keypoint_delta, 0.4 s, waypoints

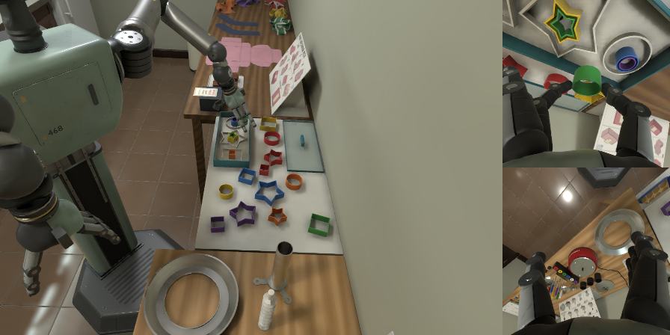R -310 540 288, 0 100 0, 62 0 79, 126, tips 0 -75 145, 23 74 147, 0 74 147, -23 74 147. L 0 803 1127, 36 93 7, -37 7 93, 43, tips 0 32 145, 23 -97 134, 0 -29 147, -23 -94 137. Base. Camera 896, 3 70 71, 100 -5 0

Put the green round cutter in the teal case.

R500500500500501500500500500 L466508546498499494498501526t500498500i500500500m500504499r500497498 B500500500
